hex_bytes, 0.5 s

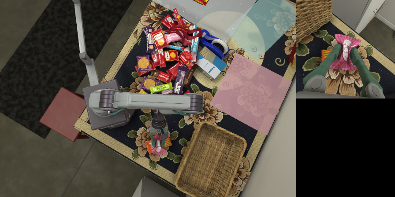R 53 931 -101, 1 60 -80, -100 0 -2, 27. Camera 1007, 0 99 14, 100 0 0

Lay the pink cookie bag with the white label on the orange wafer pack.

6FC7B587F7FB816805BC1
